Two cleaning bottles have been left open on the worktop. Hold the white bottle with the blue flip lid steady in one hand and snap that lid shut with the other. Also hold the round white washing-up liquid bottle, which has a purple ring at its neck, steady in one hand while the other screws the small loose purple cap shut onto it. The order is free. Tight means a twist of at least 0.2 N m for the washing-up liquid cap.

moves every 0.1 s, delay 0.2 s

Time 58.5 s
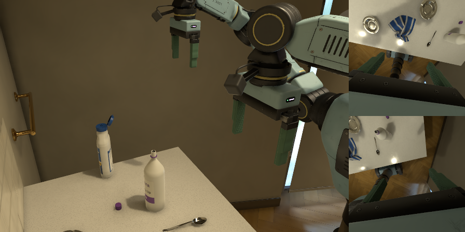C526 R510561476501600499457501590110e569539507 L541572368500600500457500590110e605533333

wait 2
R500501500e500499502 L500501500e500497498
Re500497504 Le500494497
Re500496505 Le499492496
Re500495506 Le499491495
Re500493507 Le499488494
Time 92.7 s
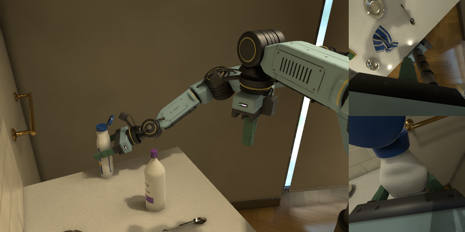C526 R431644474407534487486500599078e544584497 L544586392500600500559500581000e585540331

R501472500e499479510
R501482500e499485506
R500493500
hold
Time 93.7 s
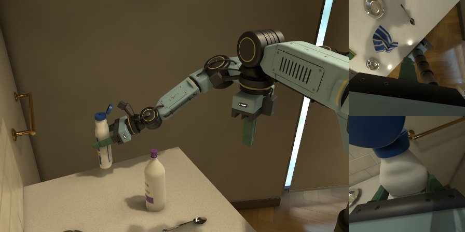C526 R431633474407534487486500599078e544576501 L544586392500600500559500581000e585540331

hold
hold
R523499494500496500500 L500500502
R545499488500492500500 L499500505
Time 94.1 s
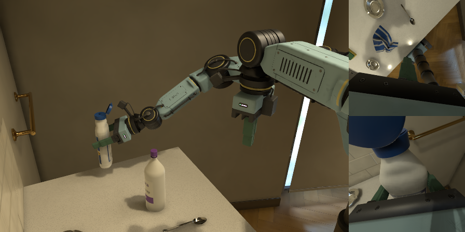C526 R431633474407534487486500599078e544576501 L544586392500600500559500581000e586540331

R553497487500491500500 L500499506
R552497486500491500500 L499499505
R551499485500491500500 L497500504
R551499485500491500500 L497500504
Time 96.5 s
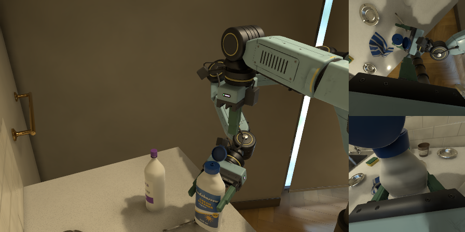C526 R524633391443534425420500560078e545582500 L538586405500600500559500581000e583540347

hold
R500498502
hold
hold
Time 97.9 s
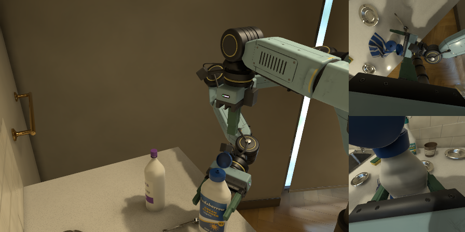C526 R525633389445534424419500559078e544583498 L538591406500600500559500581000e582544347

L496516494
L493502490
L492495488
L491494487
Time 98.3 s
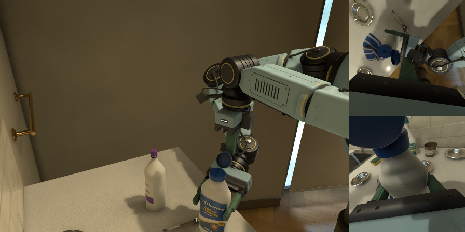C526 R525633389445534424419500559078e544583498 L537602406500600500559500581000e582549345

L490496487
L490498487
L491502487
L491507488
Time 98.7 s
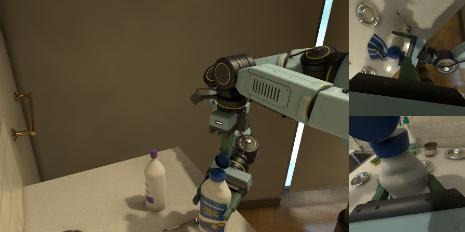C526 R525633389445534424419500559078e544583498 L533600400500600500559500581000e582548343

L493510490
L495511493
L497510496
L499508498
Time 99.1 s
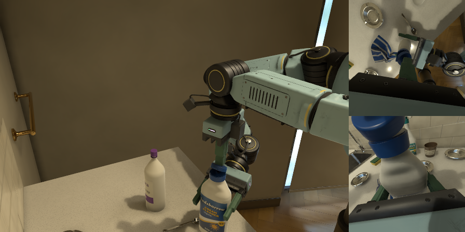C526 R525633389445534424419500559078e544583498 L530603395500600500559500581000e582550342

hold
R500496500499500500500
hold
hold
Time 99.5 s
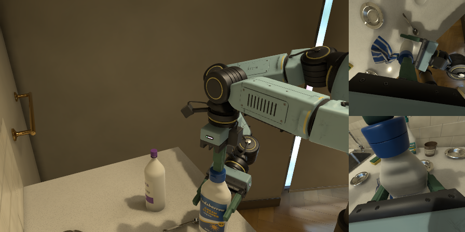C526 R525633389445535424419500559078e544583498 L529605394500600501559500581000e582551341

L501488500
R499497504 L502474499
R493500523500504500500 L505470496
R486500542500507500500 L509475493
R483500550500508500500 L513481490
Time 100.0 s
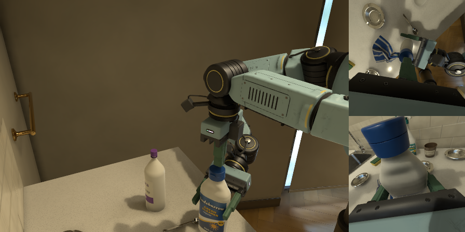C526 R524632390444534424420500560078e545582501 L529598394500600500559500581000e582547341

R481499551500509500500e522483531 L516486486
R481499549500509500500e521481528 L517489483
R481499549501509500500 L517491484
R481500550501508500500 L511495491
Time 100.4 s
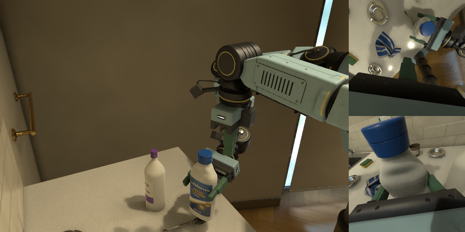C526 R516633412435534432428500570078e555575515 L535590388499600500559500581000e585543331

R481499551500508500500
R481499551500509500500
R481499550500509500500
R479498547500509500500 L501500499
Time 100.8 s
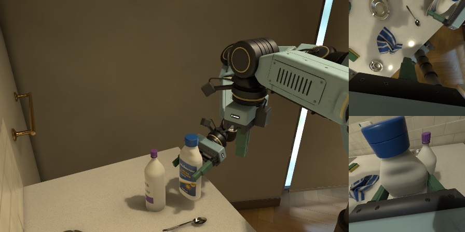C526 R508633434427534441437500578078e566568525 L539589385499600500559500581000e586542328

R476498544500509500500
R468498534500509501500
R459499525500509500500
R453498517500509500500
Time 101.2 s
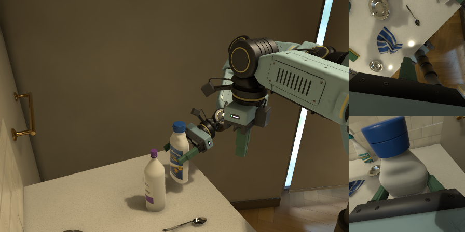C526 R497633454419534452449500586078e570564528 L539589385500600500559500581000e586542328

R450498514501509500500
R450498513501509500500
R450497514500509500500
R450498513500509500500e478508482
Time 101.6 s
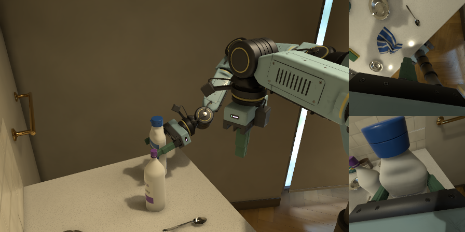C526 R476633462414534463461500592078e564568524 L539589385500600500559500581000e586542328

R450498513500509500500e476507479
R450497513500509501500e477508477
R451498513500508500500e476510474
R453499512500508500500e476510471
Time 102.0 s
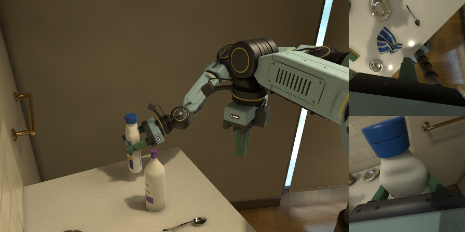C526 R453633468410534475473500596078e554572515 L539589385500600500559500581000e586542328

R458501511500508500500
R471507508501506500500
R485513504
R495517502500501500500
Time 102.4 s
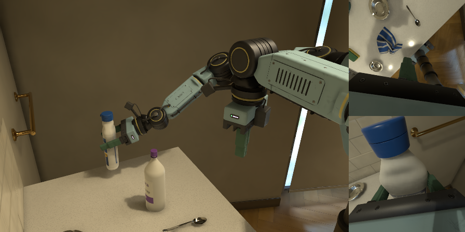C526 R433634473407534485484500599078e545577502 L539589385500600500559500581000e586542328

R499517500
R500514499
R501510499
R501505501
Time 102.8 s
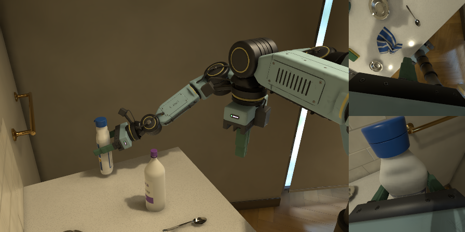C526 R431642474407534487486500599078e544584497 L539589385500600500559500581000e586542328

hold
R501499500
hold
R500500500500500500532 L501500500500500500535
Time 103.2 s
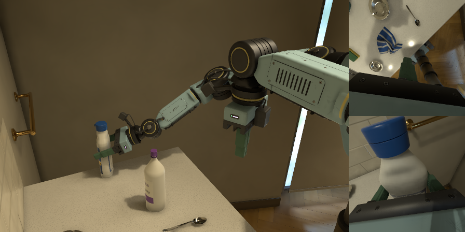C526 R431644474407534487486500599078e544586497 L539589385500600500559500581000e586542328

hold
hold
hold
L499500500
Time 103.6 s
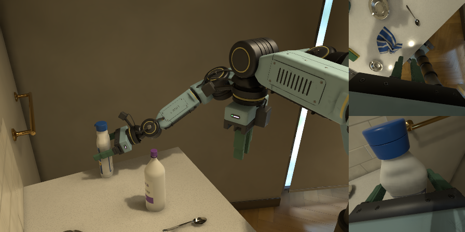C526 R431644474407534487486500599110e544586496 L539589385500600500559500581034e586542328

R501501500
R503499500
R515494502
R528490503
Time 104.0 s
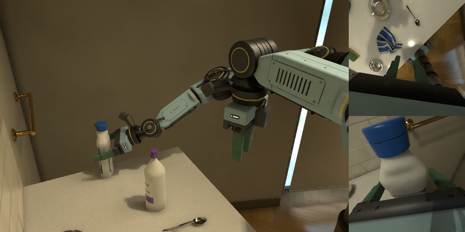C526 R431644474407534487486500599110e544585497 L539589385500600500559500581035e586542328

R535488505e515477532
R536487505
R535487505
R532489504
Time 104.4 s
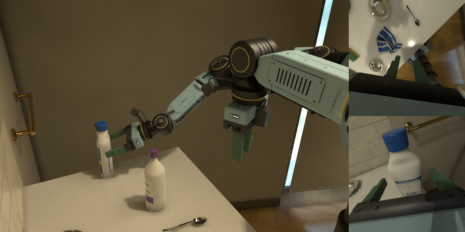C526 R445639476407534487486500599110e551576511 L539589385500600500559500581035e586542328

R520493502
hold
hold
hold
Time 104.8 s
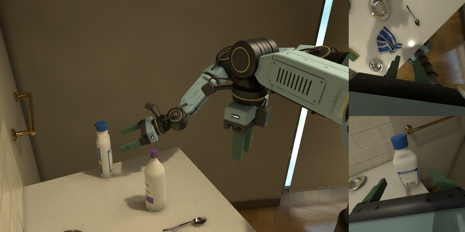C526 R454635477407534487486500599110e556572517 L539589385500600500559500581035e586542328

hold
R501500501
hold
L499500500
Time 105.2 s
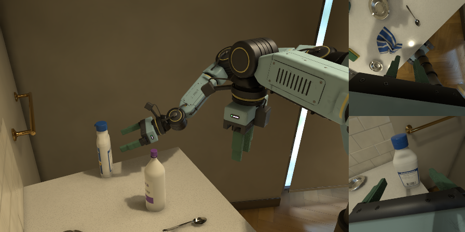C526 R454635477407534487486500599110e556572517 L539589385500600500559500581035e586542328

hold
hold
hold
hold
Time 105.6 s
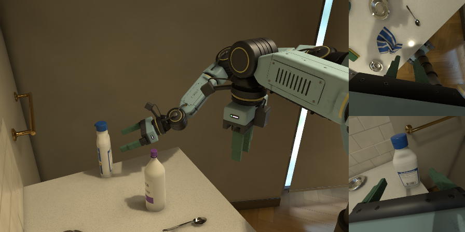C526 R454636477407534487486500599110e556572517 L539589385500600500559500581035e586542328

hold
hold
hold
hold
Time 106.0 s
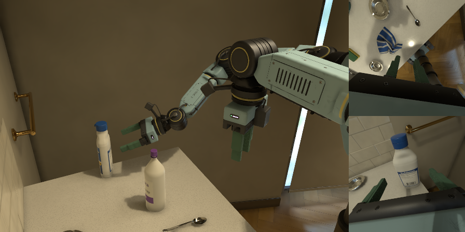C526 R454636477407534487486500599110e556572517 L539589385500600500559500581035e586542328

hold
hold
hold
hold
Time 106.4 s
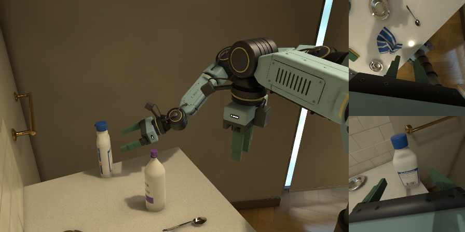C526 R454636477407534487486500599110e556572517 L539589385500600500559500581035e586542328

done
